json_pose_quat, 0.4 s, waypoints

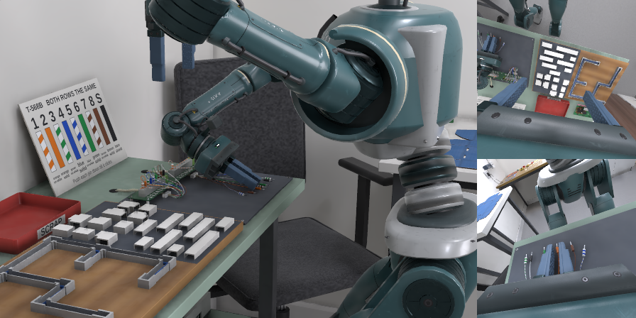R 321 -124 823, -87 -1 -49, 5 99 -12, 11. L 353 200 1126, 0 0 -100, 0 100 0, 110. Base. Camera -212 1418 1376, 33 -90 -29, -94 -35 1
{"right": {"position": [0.321, -0.124, 0.823], "rotation": [0.505, -0.053, -0.860, 0.038], "gripper": 0.011}, "left": {"position": [0.353, 0.200, 1.126], "rotation": [0.000, 0.001, -1.000, 0.000], "gripper": 0.110}, "base": [0.000, 0.000, 0.000]}

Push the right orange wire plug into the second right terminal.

{"right": {"position": [0.319, -0.124, 0.820], "rotation": [0.505, -0.052, -0.861, 0.038]}, "left": {"position": [0.354, 0.200, 1.126]}}
